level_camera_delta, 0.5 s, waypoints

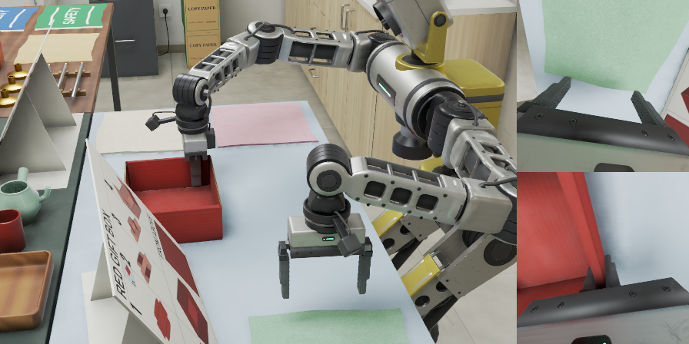R -140 716 1296, 0 100 2, -16 -2 99, 9. L 99 666 850, 1 100 -1, -100 1 -7, 110. Base. Camera 739, 0 48 88, 100 1 0

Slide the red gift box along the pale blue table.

R500500500500500500528 L500500500500500500500 B500500500
